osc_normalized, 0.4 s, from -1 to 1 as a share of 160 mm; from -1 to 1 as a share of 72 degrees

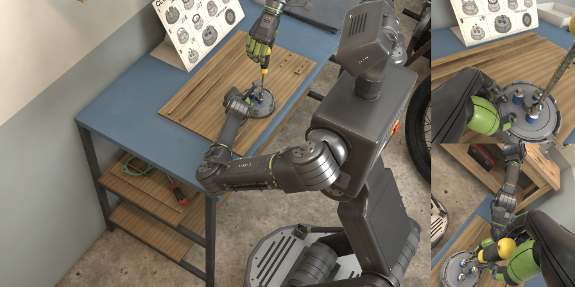R 405 -209 273, 1 0 -100, -7 100 0, 45, tips 15 17 124, 21 76 125, 4 77 125, -13 77 122, -28 80 110. L 442 -182 57, -21 -61 -76, -94 33 -1, 10, tips 19 -28 124, 17 -63 125, 7 -44 73, -10 -41 65, -21 -39 59. Base. Camera -167 980 1434, 34 -53 -78, -84 -55 1

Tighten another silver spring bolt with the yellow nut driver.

[-0.007, 0.001, 0.005, 0.009, 0.001, -0.502, 0.71, 0.008, 0.031, -0.004, 0.001, -0.017, 0.000, 0.003, -0.008, 0.001, 0.000, -0.027, 0.001, -0.001, -0.045, 0.001, -0.003, -0.001, 0.002, 0.000, 0.000, 0.000, 0.73, 0.000, 0.000, 0.000, 0.000, 0.000, 0.000, 0.000, 0.000, 0.000, 0.000, 0.000, 0.000, 0.000, 0.000, 0.000, 0.000, 0.000, 0.000]
